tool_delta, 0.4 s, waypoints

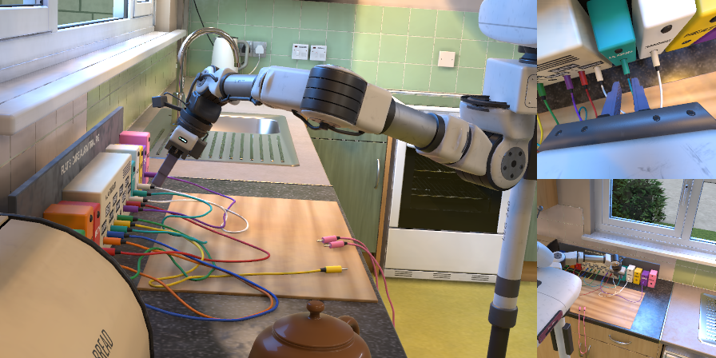R -198 370 1571, -47 88 1, 2 0 100, 19. Base. Camera 456, 1 22 98, 100 -7 0

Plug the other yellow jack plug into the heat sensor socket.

R448448463473499550500 B500500500
